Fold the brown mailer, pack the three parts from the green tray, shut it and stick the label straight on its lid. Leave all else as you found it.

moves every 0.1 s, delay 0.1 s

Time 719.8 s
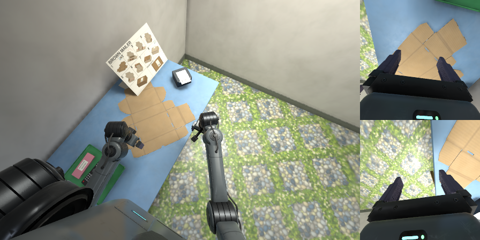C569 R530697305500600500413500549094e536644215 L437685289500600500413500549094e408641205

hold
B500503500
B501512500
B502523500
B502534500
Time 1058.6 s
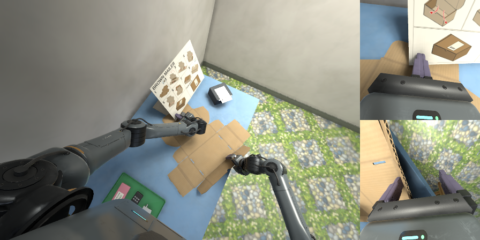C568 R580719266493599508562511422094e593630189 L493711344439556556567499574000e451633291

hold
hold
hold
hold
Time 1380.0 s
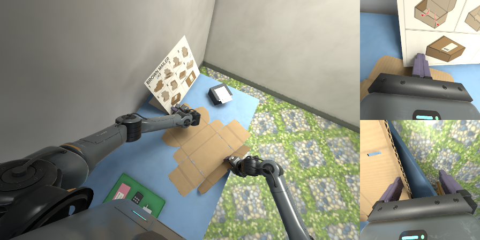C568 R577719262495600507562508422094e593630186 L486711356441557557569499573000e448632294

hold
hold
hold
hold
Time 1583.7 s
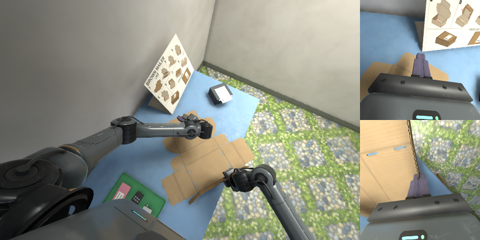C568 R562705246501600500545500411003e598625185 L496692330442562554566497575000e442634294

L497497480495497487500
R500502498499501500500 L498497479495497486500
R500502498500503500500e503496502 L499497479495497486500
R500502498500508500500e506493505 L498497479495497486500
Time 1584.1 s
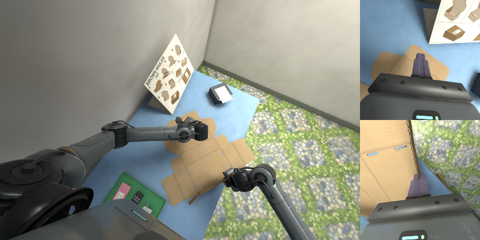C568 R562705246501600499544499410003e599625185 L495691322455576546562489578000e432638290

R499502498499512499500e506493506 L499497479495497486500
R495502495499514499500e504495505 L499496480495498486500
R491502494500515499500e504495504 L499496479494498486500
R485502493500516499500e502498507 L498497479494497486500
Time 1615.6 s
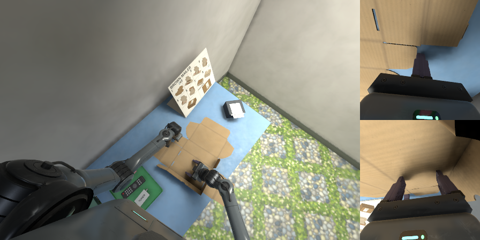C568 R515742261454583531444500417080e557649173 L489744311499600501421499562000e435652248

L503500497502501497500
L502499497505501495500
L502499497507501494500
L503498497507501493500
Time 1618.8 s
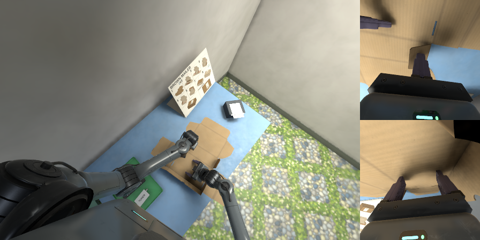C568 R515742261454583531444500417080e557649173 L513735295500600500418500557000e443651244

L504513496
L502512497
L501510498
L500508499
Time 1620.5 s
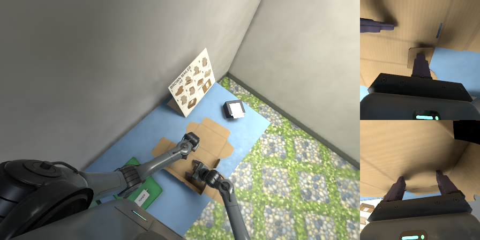C568 R515742261453583531444500417080e558649173 L513735293500600501418500557000e445651244

L478460493499513501540
L465470487499522500540
L456483482500528500540
L453493480500531501540
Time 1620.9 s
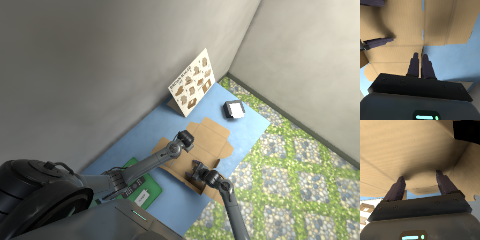C568 R515742261453583531444500417080e557649173 L502719290500600501434500575019e430652241

L452498479499531501538
L453498479499531500500
L455499476500532500500
L457500473500532500500
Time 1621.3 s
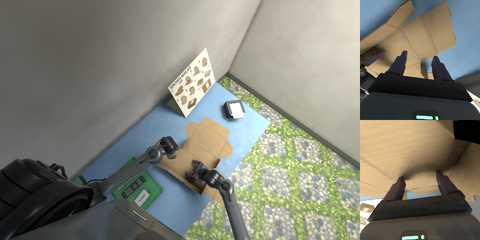C568 R515742261453583531444500417080e557649173 L482718281500600500476500597064e412649229

L461501467500531501500
L465502460500531501500
L469504455499531500500
L473506452499530500500
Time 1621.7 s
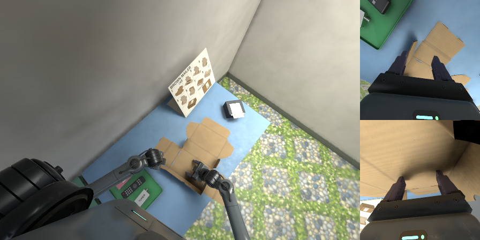C568 R515742261453583531444500417080e557649173 L465718265500600501525499597064e393641221

L478515458500525500500
L483525469500519500500
L493530486499510500500e498501519
L502528502e512510500
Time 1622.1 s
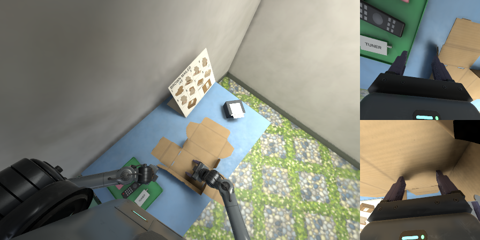C568 R515742261453583531444500417080e558649173 L456726250499600501557500582064e376633236

L510517513e516512494
L513506519e517511494
L513501518e516510495
L513500516e515510497
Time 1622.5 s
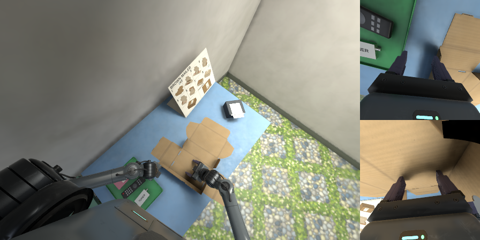C569 R518741258454583532444500417080e560648170 L464731254500600500557500582064e384636233

L514500514e516510498
L516500511e516509500
L519500508e516509502
L520500504e516509504
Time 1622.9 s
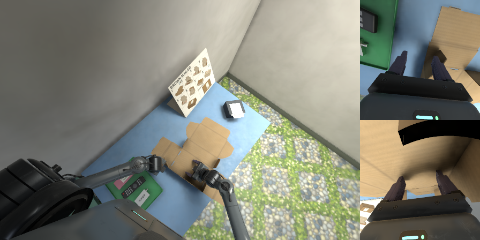C568 R515742261453583531444500417080e558649173 L467732262500600500556500583064e389641234

L520500500e515508505
L519500497e513506505
L518500493e511505506
L518500490e509505507
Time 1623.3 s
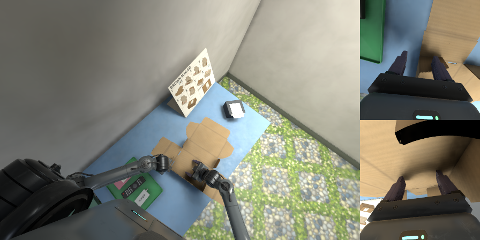C568 R515742261453583531444500417080e558649173 L476732262499600500556500583064e395645236

L515500486e507504507
L512500483e505502506
L508500482e502501505
L505500484500501500460e501500504
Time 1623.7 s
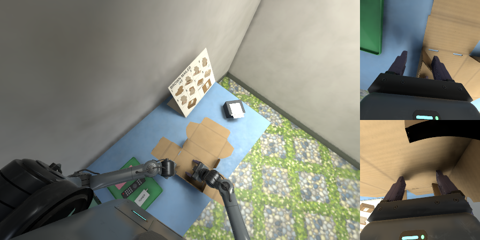C568 R515742261453583531444500417080e558649173 L482732256500600500556500583064e399647239

L502500490500501500460
L500501495500500500460
hold
hold
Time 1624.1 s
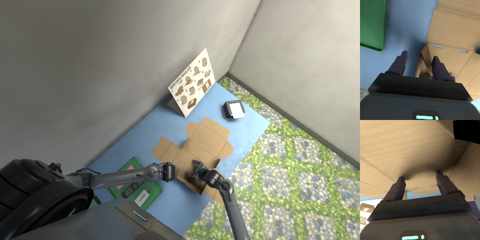C569 R518741258454583532444500417080e560648170 L486731250500600501557500582061e402646239

L499500499500500500460
L499500499500500500461
hold
hold
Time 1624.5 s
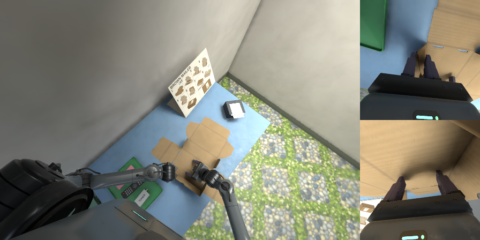C569 R518741258454583532444500417080e560648170 L486731250500600501557500582024e402646239

hold
L498503496
L498503496
L499503498
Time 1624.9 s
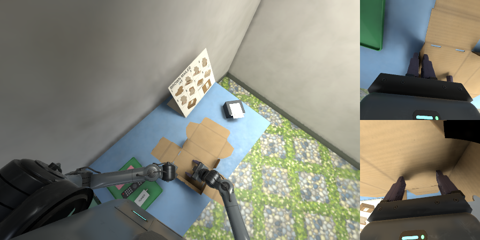C569 R518741258454583532444500417080e560648169 L487731251501600502556498583013e402646240

L500503499
L501504501
L501504501
L501505500
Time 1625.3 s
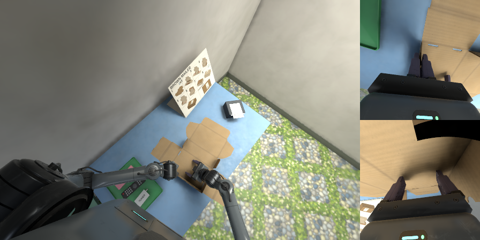C569 R518741258454583532444500417080e560648170 L488730253501600502556498583008e403646240

L500505499
hold
hold
hold
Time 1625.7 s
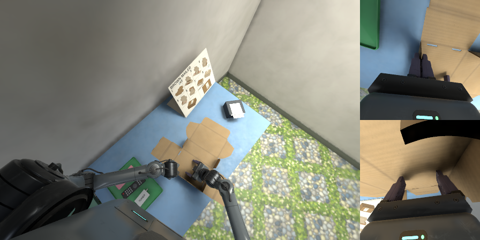C569 R518741258454583532444500417080e560648170 L489730254500600501556499583008e404647238

hold
R502516492 L499504497499501500526
L498502497
L498495496
L498485496499501500540
L502471504499502500540
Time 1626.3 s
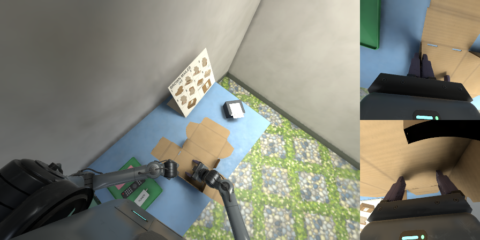C568 R515742261453583531444500417080e557649172 L485730256500600501556500583016e401647240

L507468515499501500540
L514479532500500500540
L520492545500500500540
L523497552500500500527
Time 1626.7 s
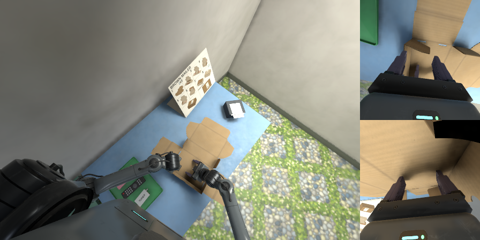C569 R518741258454583532444500417080e560648170 L493718264500600501557500582074e408647233

L523497551
L523498551
L522501548
L520510540
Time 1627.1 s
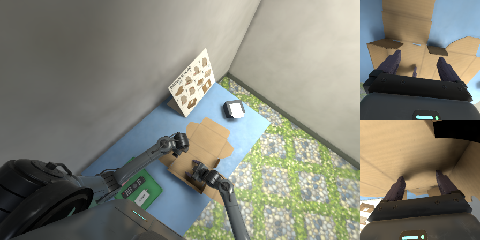C569 R518741258454583532444500417080e560648170 L504717287500600500557500582094e427651237

L517520529500499500500
L509527516
L502529504
L497523495
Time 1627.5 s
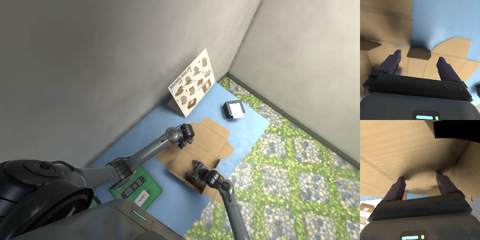C569 R518741258454583532444500417080e560648169 L510726298500600500557500582094e437651249

L495515492
L494507491
L494503491
L497501493
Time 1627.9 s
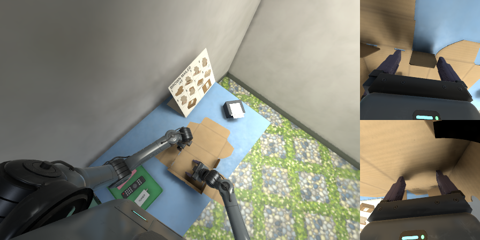C569 R518741258454583532444500417080e560648170 L508732296500600500557500582094e436651250

L497500495
L496498494
L495496492
R503516493 L494494490
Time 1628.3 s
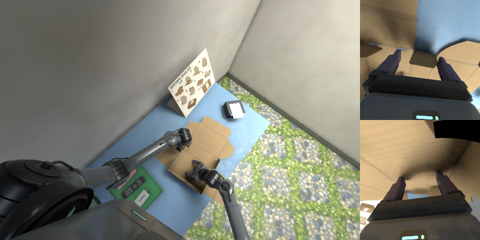C569 R518741258454583532444500417080e560648169 L507730294501600501557499582094e434651248

L492494488
R503516494 L491495487
L491496487
L490495485497501503500
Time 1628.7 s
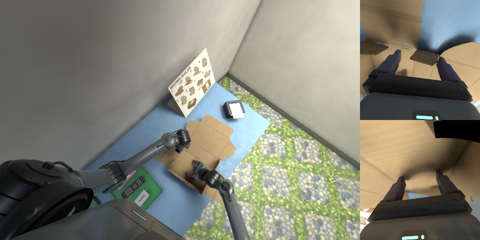C569 R518741258454583532444500417080e560648169 L506727292501600502556498583094e431651245

L489495484495501504500
L488496483494500504500
L488497482494500505500
L488498481494500505500
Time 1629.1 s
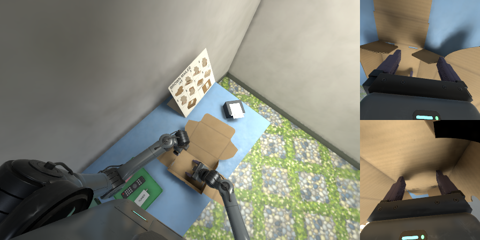C569 R518741258454583532444500417080e560648169 L502723287498600497556503582094e430651240

L487499481494500504500
L487502481494500504500
L487504482495501504500
R503516493 L488507483497501503500
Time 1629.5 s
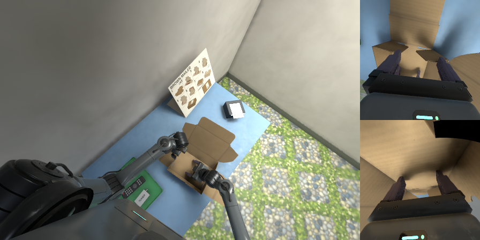C569 R518741258454583532444500417080e560648170 L499721282495600492556509582094e430651235

R502516492 L488509484500500501500
L489512485503500499500
L489512485504500498500
L489510485502500499500
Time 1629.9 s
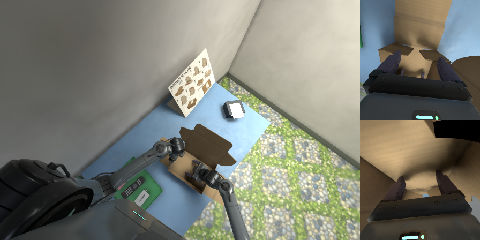C569 R518741258454583532444500417080e560648169 L495722277498600498557503582094e422650233

L490508485501500499500
L493507489500500500500
L494507492
L494509493
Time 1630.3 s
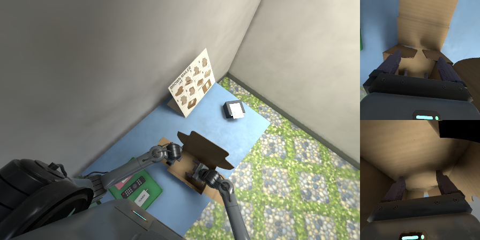C569 R518741258454583532444500417080e560648169 L493723274501600501557499582093e413649234

L494510493499500501487
L495511494
L495511494499501501474
L496512495
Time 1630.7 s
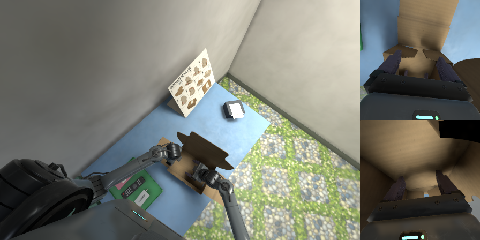C569 R518741258454583532444500417080e560648169 L493723273501600500556499583090e414649234

L497511496
L497509497501500501500
hold
L496510496
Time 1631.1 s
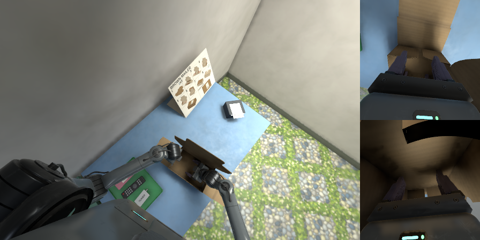C569 R518741258454583532444500417080e560648169 L493725274500600501557499582065e414649235

hold
hold
R500509495499500499500 L496513495
R499503497 L496515496499500501504
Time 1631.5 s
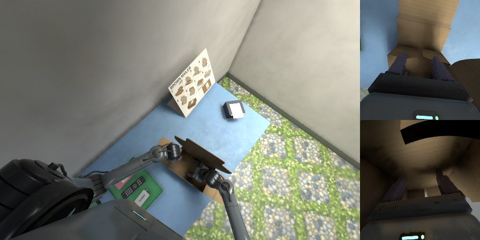C569 R518741258454583532444500417080e560648169 L493725274501600501557499582064e414649235

R499502498
R499502498500500500500
hold
hold
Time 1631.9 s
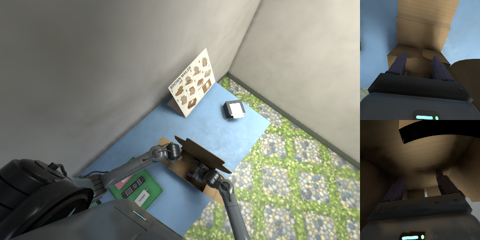C568 R515742261453583531444500417080e558649173 L490726276501600501556498583064e411650237

hold
R499500498 L495515495499500502506
R499492498
R499481498 L495515495
R500467498
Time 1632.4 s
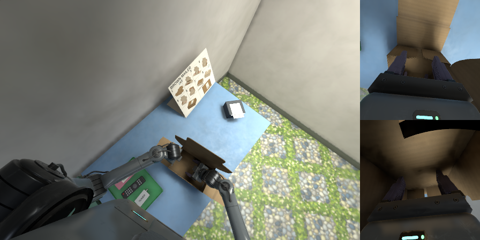C569 R518739258454583532444500417080e560648169 L493725274501600501557498582066e413649235

R502458498499501500488
R511459491496506497500
R521466483492511495500e505494478
R535481474488518493500e504494476
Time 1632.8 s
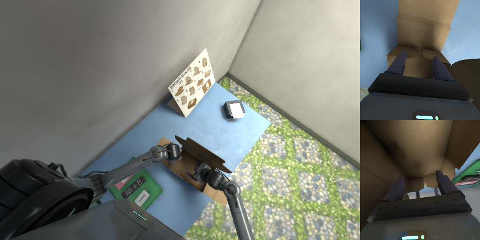C569 R520723257457585531440499420080e564646162 L493725274501600501557498582067e413649235

R545496468485523490500e504493477
R548502464483525489500
R549503464483525489500
R550504463483526489500
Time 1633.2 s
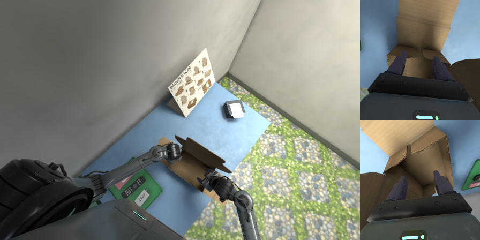C568 R535719247477595523418494443068e563644155 L490726276501600501556498583067e411650237

R549505462484527490500
R549508463487529492500
R548513463489530494500
R547517464493531496500
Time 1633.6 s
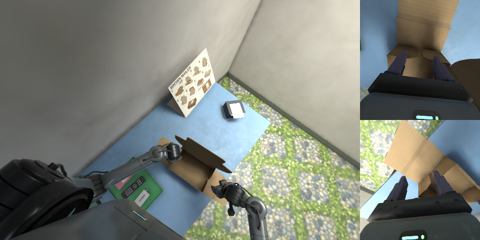C568 R556721232497600506402498482068e561643150 L490726276501600501556498583067e411650237

R546520466496532497500
R545521467498532497500
R541523471500529498500
R530527478500521499500
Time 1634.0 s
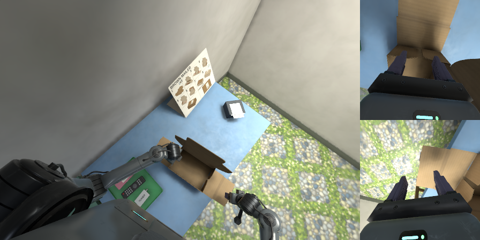C568 R577729217502600499405503530068e560640143 L490726276501600501556498583067e411650237

R518529487500513499500
R507525494
R502519497500501499500
R500512498
